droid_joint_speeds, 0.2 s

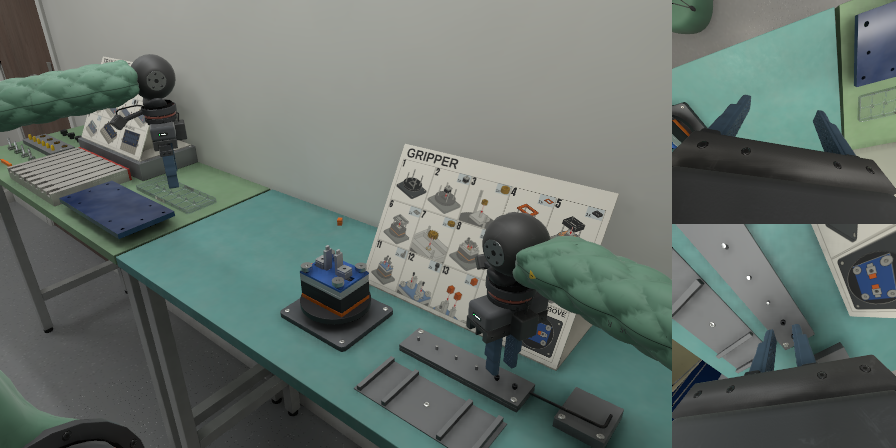R joints 79 60 -85 118 -97 88 5, 673 -286 905, 0 0 -100, 80 -60 0, 24. L joints 104 63 -99 98 97 -93 -11, 785 459 1064, 0 0 -100, 71 71 0, 88. Torso joints 637. Camera 6 -388 1487, 77 44 -46, 47 -88 -5

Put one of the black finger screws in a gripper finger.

[-0.02, 0.00, -0.01, 0.00, -0.02, -0.02, 0.00, 0.78, 0.00, 0.00, 0.00, 0.00, 0.00, 0.00, 0.00, 0.20, -0.001]
